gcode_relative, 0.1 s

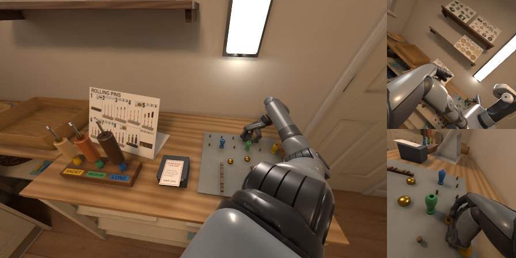R 231 -685 9, -16 31 -94, 95 31 -6, 6, tips 17 29 107, 25 59 109, 6 44 67, -13 40 59. L 169 295 547, -27 -93 -24, -96 28 -1, 96, tips 17 13 122, 29 -106 123, 6 -107 125, -18 -107 121. Base. Head -49 40. Camera 105 -64 568, 50 -58 -64, -76 -65 0

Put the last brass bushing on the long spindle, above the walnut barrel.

T1 G91 G1 X0.8 Y0.6 Z9.0 A0.0 B0.0 C0.0 S0.0
T1 M100 (thumb) 0.0 1.0 0.0
T1 M100 (index) 0.0 -1.0 0.0
T1 M100 (middle) 0.0 0.0 -1.0
T1 M100 (ring) 0.0 1.0 -0.9
